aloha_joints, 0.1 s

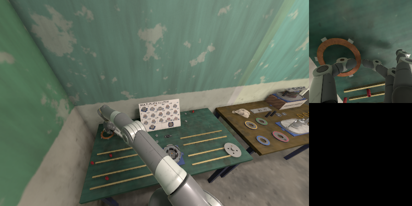R joints -43 77 8 35 -31 82 120, 598 544 37, 0 0 -100, -10 -99 0, 14, tips 0 -22 158, 30 106 171, 0 16 160, -30 108 170. Torso joints 803. Base. Camera 26 160 864, 78 2 -63, 3 -100 0
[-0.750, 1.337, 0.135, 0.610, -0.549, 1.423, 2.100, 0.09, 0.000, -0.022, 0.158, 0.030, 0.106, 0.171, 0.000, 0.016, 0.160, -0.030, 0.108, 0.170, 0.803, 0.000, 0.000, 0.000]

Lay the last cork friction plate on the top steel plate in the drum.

[-0.694, 1.210, 0.200, 0.815, -0.585, 1.338, 2.135, 0.00, 0.000, -0.016, 0.155, 0.030, 0.103, 0.173, 0.000, 0.008, 0.156, -0.030, 0.108, 0.171, 0.804, 0.000, 0.000, 0.000]
